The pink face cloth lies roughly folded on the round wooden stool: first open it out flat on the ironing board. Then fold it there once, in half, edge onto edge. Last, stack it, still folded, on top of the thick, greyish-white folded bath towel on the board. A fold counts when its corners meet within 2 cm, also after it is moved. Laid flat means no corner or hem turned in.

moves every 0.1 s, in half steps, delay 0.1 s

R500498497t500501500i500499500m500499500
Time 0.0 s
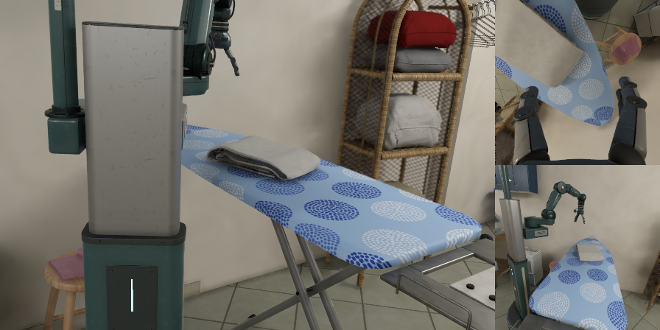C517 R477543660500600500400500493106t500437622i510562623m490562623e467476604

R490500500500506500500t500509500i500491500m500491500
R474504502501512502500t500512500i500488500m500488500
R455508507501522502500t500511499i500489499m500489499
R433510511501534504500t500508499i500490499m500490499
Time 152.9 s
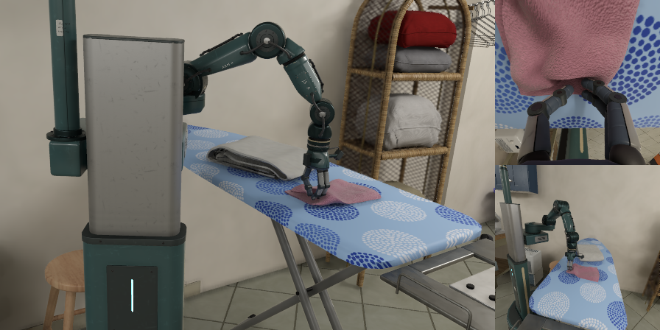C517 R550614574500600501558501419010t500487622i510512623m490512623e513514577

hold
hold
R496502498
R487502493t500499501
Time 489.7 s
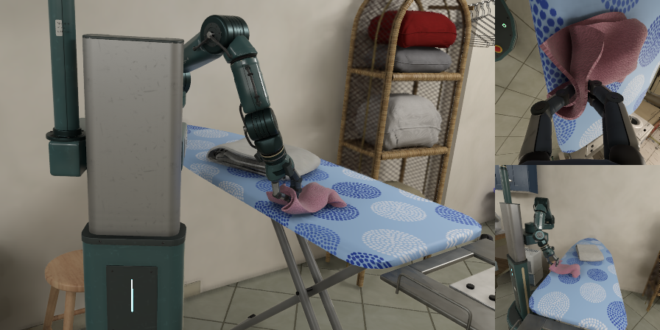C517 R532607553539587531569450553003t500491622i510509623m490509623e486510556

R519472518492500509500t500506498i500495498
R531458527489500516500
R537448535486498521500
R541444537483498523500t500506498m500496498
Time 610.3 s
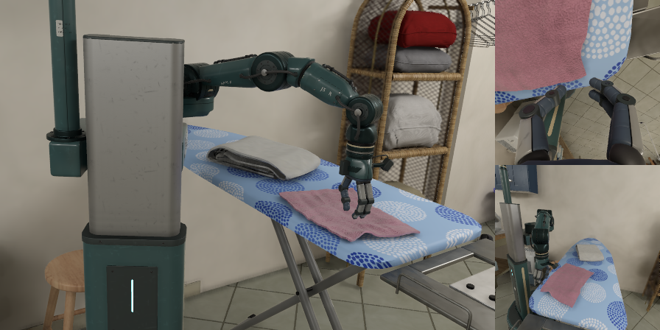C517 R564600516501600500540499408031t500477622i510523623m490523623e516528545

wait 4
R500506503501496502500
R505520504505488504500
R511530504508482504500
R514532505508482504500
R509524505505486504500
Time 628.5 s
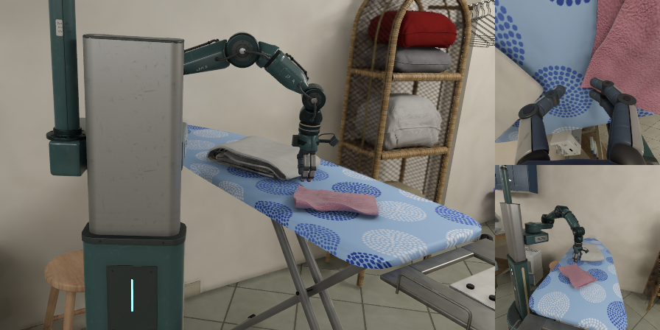C517 R545603596499600507520507402033t500476622i510524623m490523623e495519591

R491440479494510499500
R492434466494514499500
R493428458496518501500
R491428456496520501500
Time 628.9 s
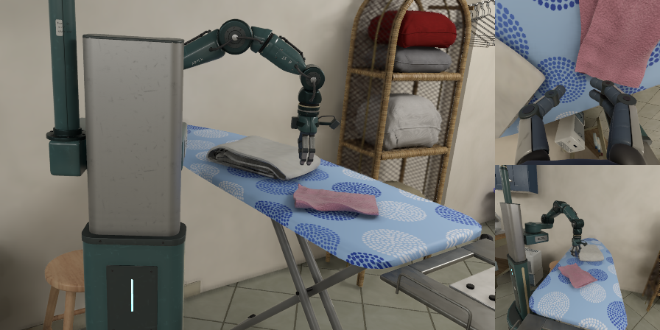C517 R543588589500600503510503401033t500476622i510524623m490523623e490510588

R493434458496518501500
R493448465496514501500
R496462475497510500500
R497480487
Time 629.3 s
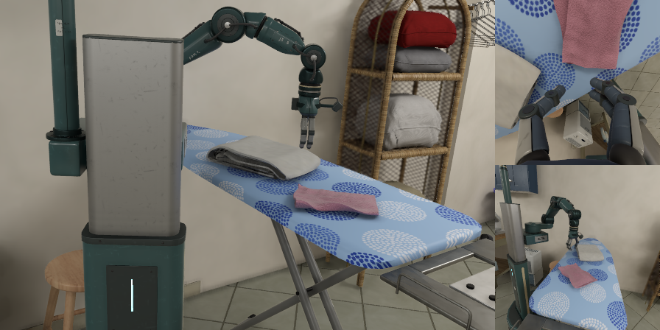C517 R542577582500600501500501400033t500476622i510524623m490523623e487505586

hold
hold
hold
R503502500500492500500t500498500i500502500m500502500
R507504500500480500500e508512501
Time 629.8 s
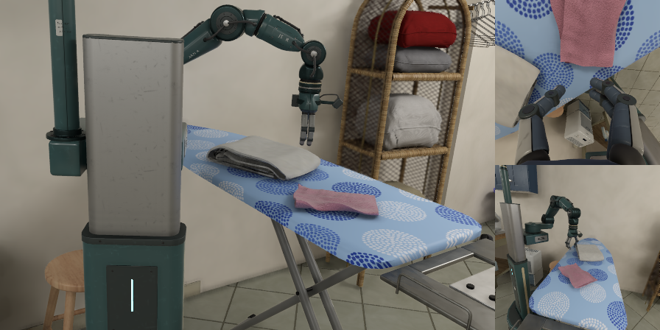C517 R542576582500600500499500400033t500476622i510524623m490523623e487504586

R512508496500468500500i500501500
R516510495500456500500
R522510496500446500500
R525514496500440500500
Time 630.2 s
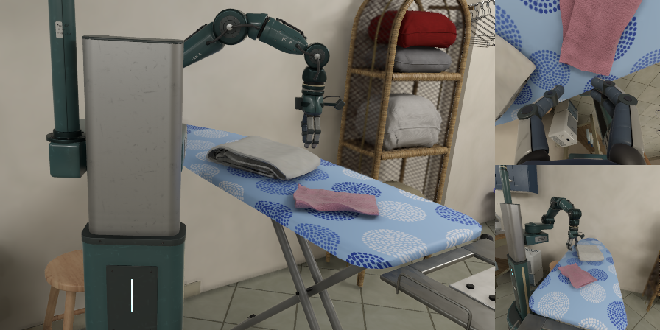C517 R545578581500600500527500404036t500474622i510525623m490525623e491507585

R525514496502438499500
R524514494502436499500
R524514494500436500500
R524514494500436500500
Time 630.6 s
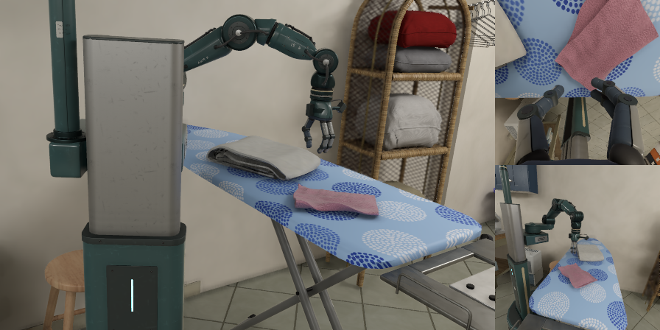C517 R551581580499600500569501427036t500474622i510525623m490525623e497511584

R524514494502436499500
R524514494502438499500e522524496
R525514496499438498500
R526516498499436498500
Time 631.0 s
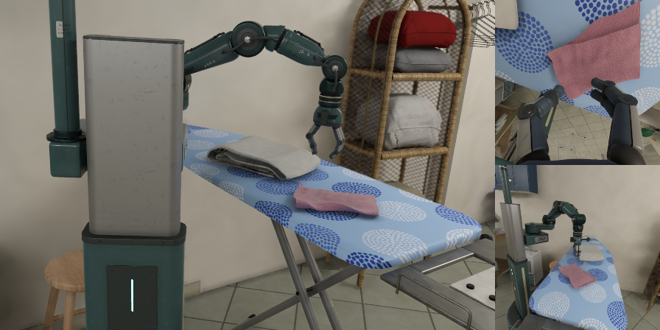C517 R557585579499600500595501467036t500474622i510525623m490525623e502515584

R529518498500436500500
R530520500500436500500
R531520501502436499500
R532520503502438499500
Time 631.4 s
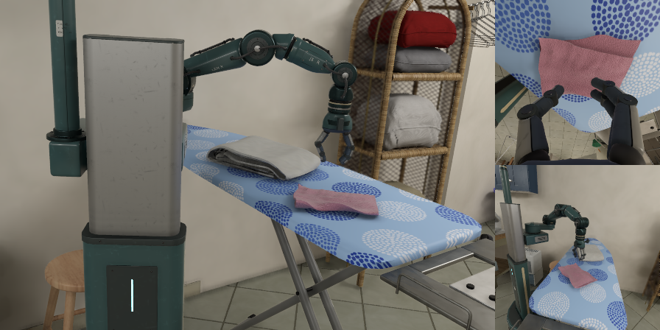C517 R564589579499600499599501516036t500474622i510525623m490525623e509520583

R532522503500438500500
R532524503500436500500
R532524503502436499500
R532522503502436499500
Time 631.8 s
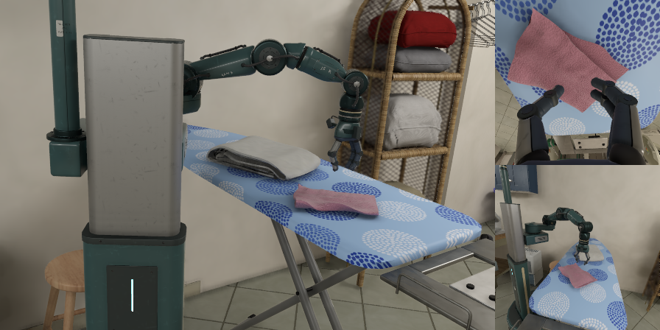C517 R572594580499600499580501560036t500474622i510525623m490525623e517526581

R532522503502438499500
R532522503499438498500
R528520504499442498500
R524516502502450499500
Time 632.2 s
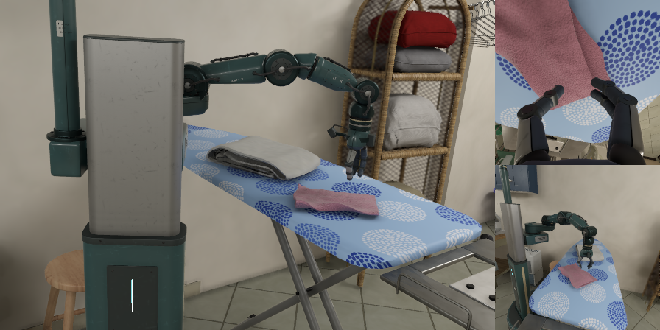C517 R579600581500600499543501590036t500474622i510525623m490525623e523532579

R518512501502464499500
R511508501500476500500
R503502500500488500500
hold
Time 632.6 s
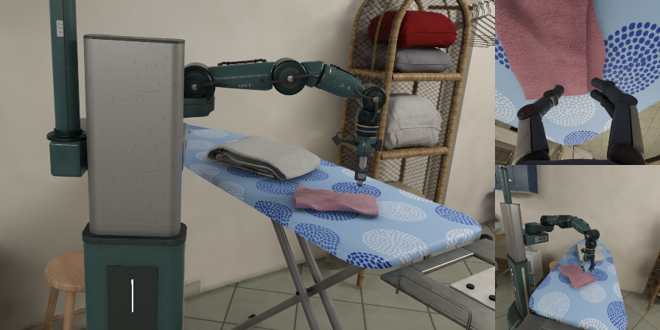C517 R583602581500600499520501598036t500474622i510525623m490525623e526535578

hold
hold
hold
R499514506492502496500t500501500i500499500m500499500
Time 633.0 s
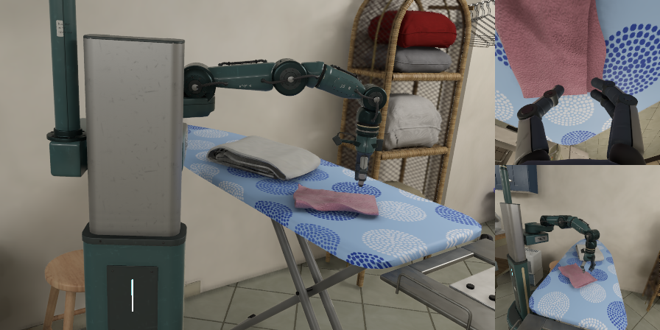C517 R583602581500600500519501598036t500474622i510525623m490525623e526535578

R500528510481502492500t500505499i500496499m500496499e495524529
R500536513478502491500t500501500i500499500m500499500e494532532
R501538512482502493500t500505499i500496499m500496499e497532522
R499534506489502496500t500499500i500501500m500501500e501528514
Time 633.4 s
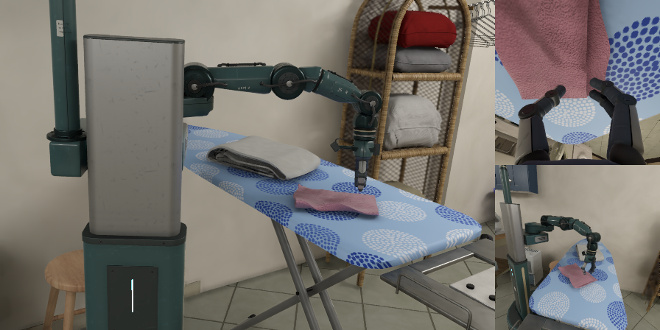C517 R584609583504599487521512597032t500476622i510523623m490523623e525541584

R500526500i500501500
R497514500t500498501
R497504500
R497500500
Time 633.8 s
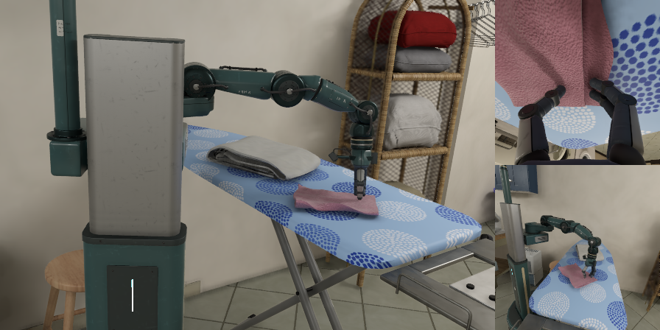C517 R584614583505599484522515597032t500476622i510523623m490523623e526543584

hold
Rt500504500i500497501m500497501
R498500497t500511500i500489501m500489501
Rt500509500i500492501m500491501
R496502495503500500500t500513495i500490497m500490497
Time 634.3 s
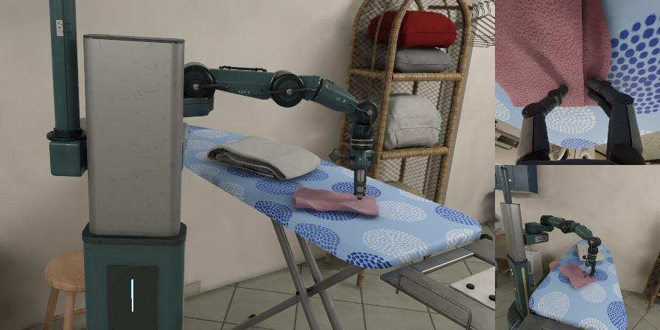C517 R584614583505599484522514597019t500483623i510517624m490517624e526543584

R496502495504500502500t500525487i500480491m500481491
Rt500528483i500477489m500478489
R498500497t500518490i500484493m500485493
R496500498497500500500t500508497i500490496m500493498
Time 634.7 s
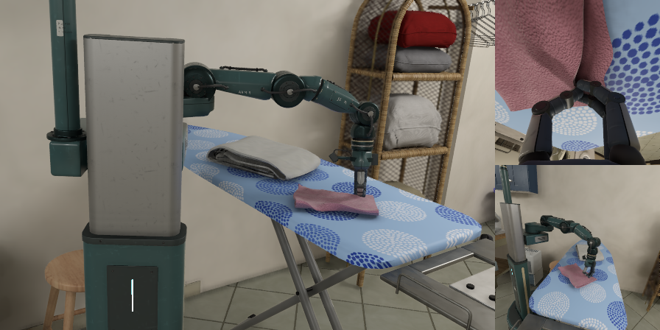C517 R584614582504599486522513597000t500503613i510502618m490502618e526543583

R496500498496500498500t500501501i500497500m500497500
R497498500496500498500t500484508i500511505m500509505
R498498497494500499500i500510505m500510505
Rm500511504
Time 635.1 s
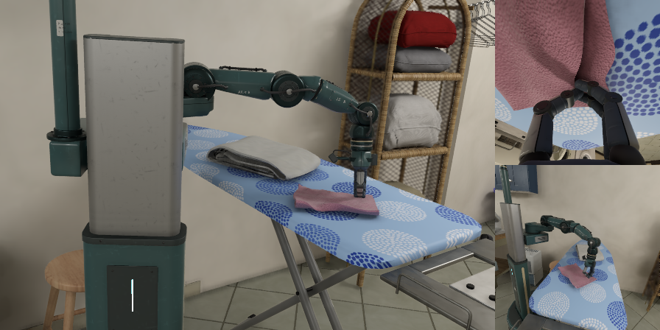C517 R584614582505598483522515596000t500497618i510506621m490505620e526543584

R497500500m500509504
R497498500i500503501m500509503
Ri500503501m500509503
hold
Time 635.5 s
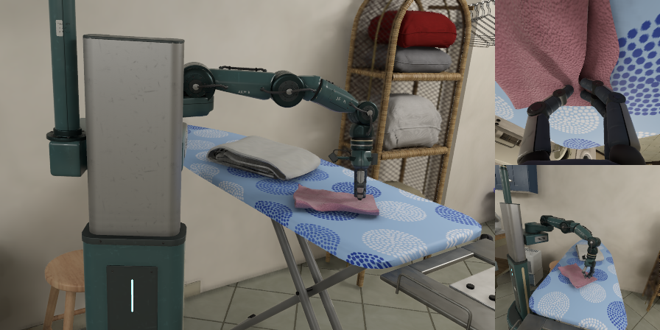C517 R584614581505598482522516596010t500487622i510512623m490511623e526543584

Rm500508502
Ri500501500
Rt500501500i500499500m500504502
Ri500498499m500501500
Rt500510496i500491497m500493498
Rt500503500i500496500m500497500
Rt500508497i500493498m500494498
Rt500515492i500487494m500487495
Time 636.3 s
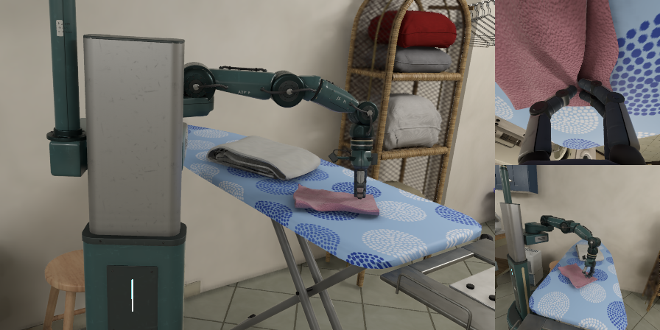C517 R584614582505598482522516596000t500493620i510507622m490507622e526544584

Rt500519489i500484492m500485493
R497500500t500512493i500489494m500490495
Rt500506498i500494498m500494498
Rt500502500i500497500m500497500
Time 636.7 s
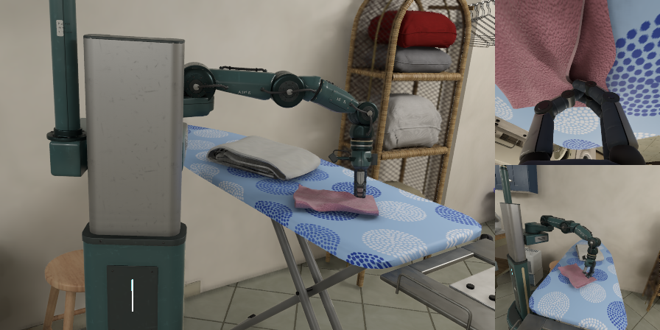C517 R584614582505598482522517596000t500500618i510502621m490502621e526544584

Rt500500501i500499500m500499500
Rt500499501i500500501m500499500
Rt500498502i500501501m500501501
Rt500497502i500501501m500501501
Rt500496502i500501500m500502501
Ri500501501
Rm500502501
Rt500497502i500502501
R496498501t500496502
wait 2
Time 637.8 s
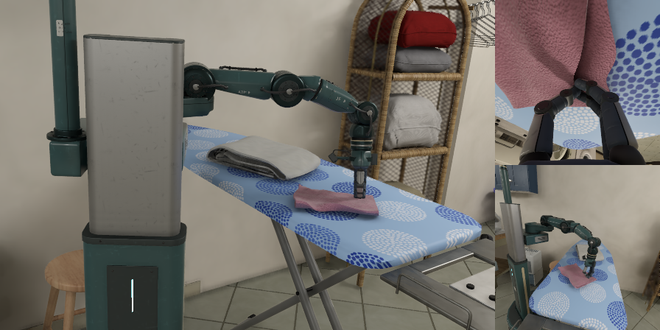C517 R584614582505598482522516596000t500498620i510503623m490503622e526543584

R497490500508500501500m500502501
R496482498516500505500
R487480500513500507500m500502501
R480480503509500508500t500496502i500504501m500504501
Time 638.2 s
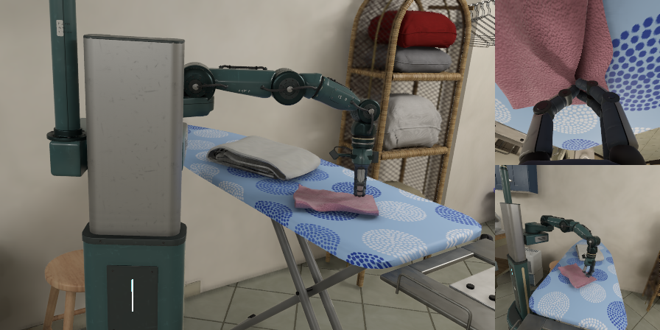C517 R583612582503599489521510597000t500495621i510504623m490504622e526542582

R476482506506500505500i500504500
R475486507502500503500i500503500
R482492503500500503500t500499500
hold
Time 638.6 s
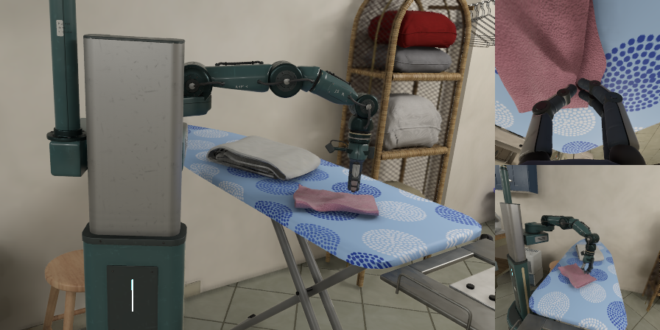C517 R579608583499600493521508597001t500492623i510508623m490508623e524537583

hold
hold
hold
Rt500492500i500508500m500508500
Rt500483500i500516500m500516500
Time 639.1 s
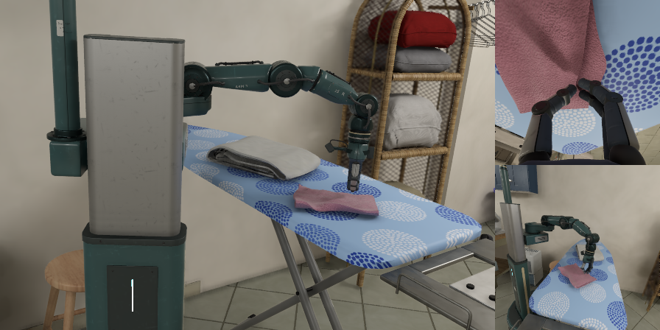C517 R579609583498600492521508597002t500492622i510508623m490508623e524537583

Rt500482500i500517500m500517500
Rt500488500
hold
Ri500503500
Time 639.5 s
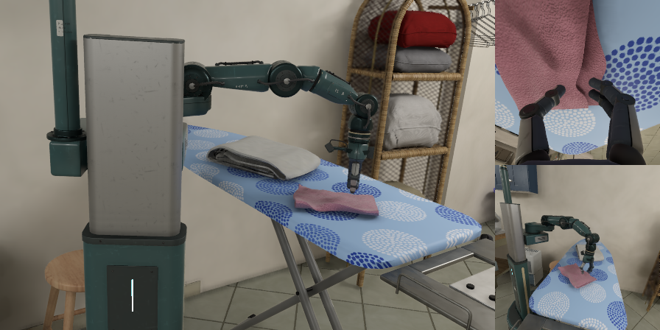C517 R579608583498600492521508597036t500474623i510524623m490525623e524537583

hold
hold
hold
hold
hold
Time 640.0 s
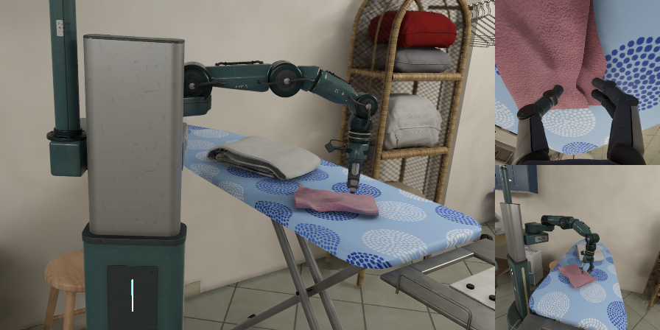C517 R579609583498600492521508597039t500473623i510526623m490526623e524537583

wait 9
R499508488496502501500
R499516478491502502500
R499522483493500500500
R500524493
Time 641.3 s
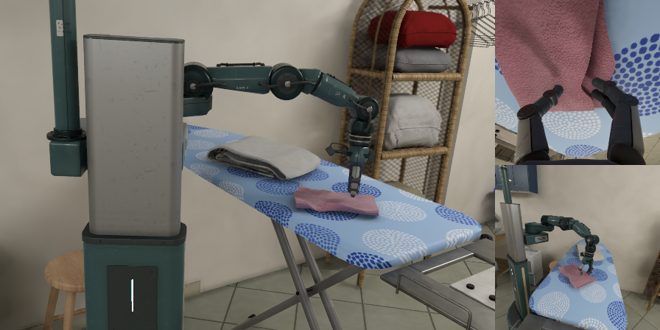C517 R579612580497599488522512597039t500473623i510526623m490526623e525539582

R497514500
R497502500500500500500
R497500500m500501500
hold
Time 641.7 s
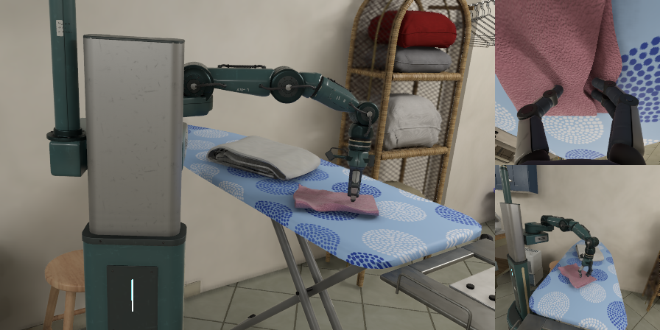C517 R579614580497599488521512597039t500473623i510526623m490526623e525541582

hold
hold
R496502498504500499500t500509500i500492500m500492500
R498504497506500498500t500513500i500488500m500488500
R498502497504500499500t500509499i500491500m500491500
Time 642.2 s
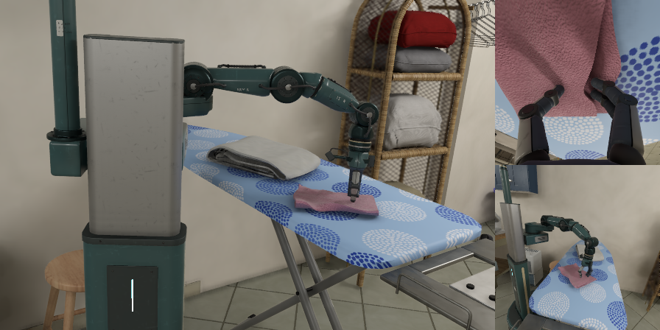C517 R579614579498600490522510597028t500479623i510521623m490521623e525540581

Rt500514495i500490497m500490497
R499504498498500501500t500525487i500480492m500480492
Rt500531482i500475488m500475489
R496500498496500501500t500522487i500480491m500481491
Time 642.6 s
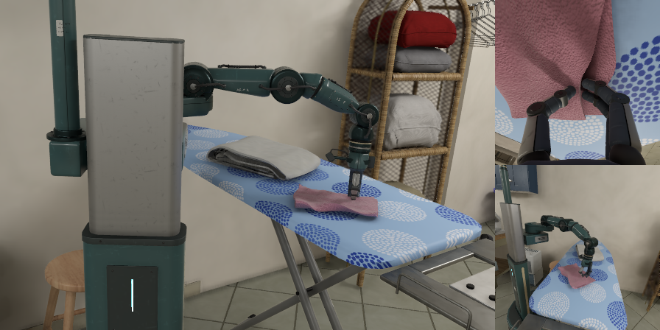C517 R579615579498600491521510597000t500495617i510509620m490509620e525541581

Rt500510495i500488495m500490496
R497498500496500501500t500503500i500493498m500497500
R497498500494500499500t500483509i500512506m500513507
Rt500482509i500514507m500515507
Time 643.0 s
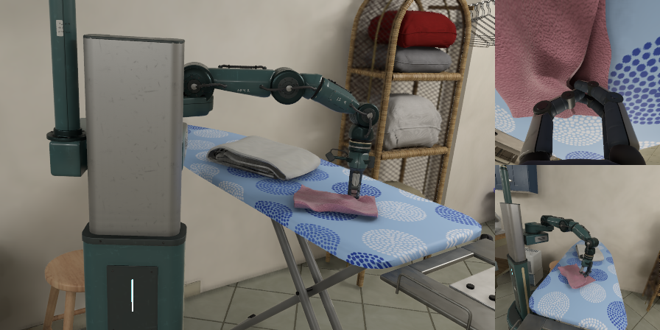C517 R579614579497599487522513597000t500501615i510504619m490504619e525541582

R497500500498500501500t500480509i500511505m500516506
Rt500486504i500504501m500508502
Rt500489502i500503500
R497500500m500506501
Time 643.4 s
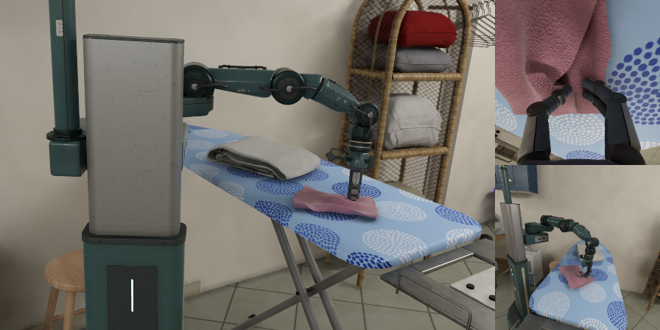C517 R579614579497599486522514597016t500482623i510513623m490513623e526541581

Rt500496501
R498500501t500499501
Rt500501500
Rt500502500
Rt500503500
R497492500502500499500m500503501
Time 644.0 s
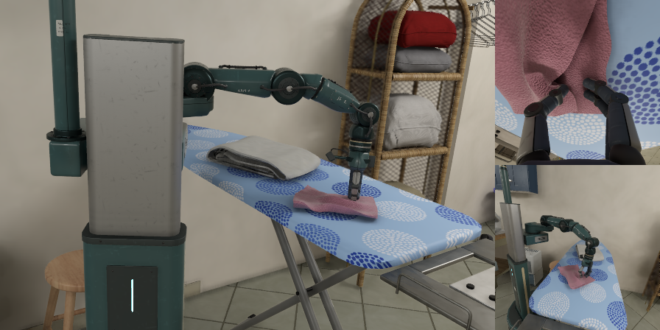C517 R579614579497599486522514597019t500481624i510514623m490515623e526541581

R496482501504500499500t500504499
R494472502504498499500i500499500m500500501
R493466500504498499500m500497500
R488466501m500496499
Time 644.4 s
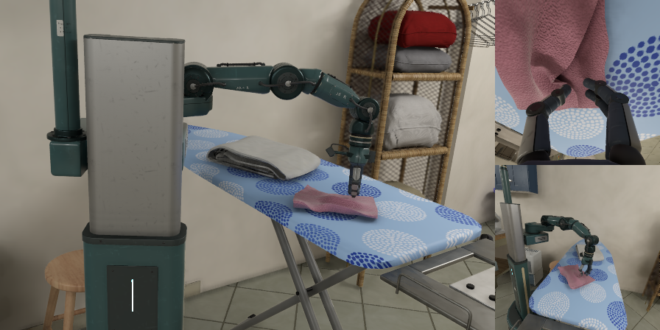C517 R579609579498599489521511597016t500485623i510514623m490516624e524536581

R484468502502500499500
R484470502
R485474504
R491482502t500501500
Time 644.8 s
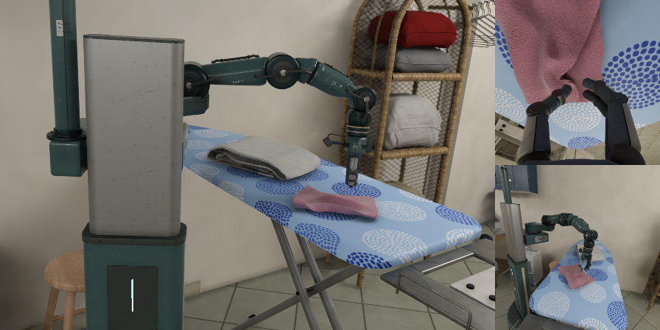C517 R576602580498599490521510597014t500485623i510514623m490514623e521530583

R494492499
hold
hold
R499498498502510499500t500499500i500501500m500501500
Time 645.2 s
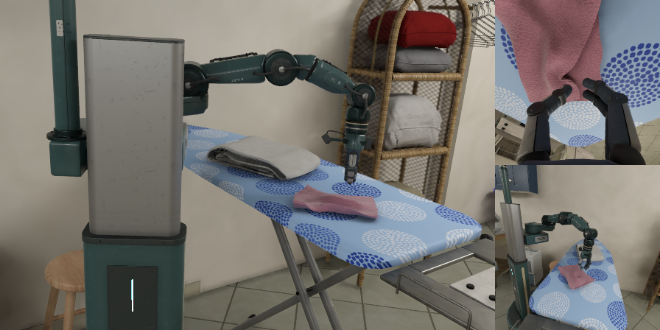C517 R575602580498599490521510597013t500486623i510514623m490514623e521530583

R499498498502522496500t500490500i500510500m500509500
R499498496504536495500t500487500i500513500m500513500
R500496493505548494500
R500496490507556490500
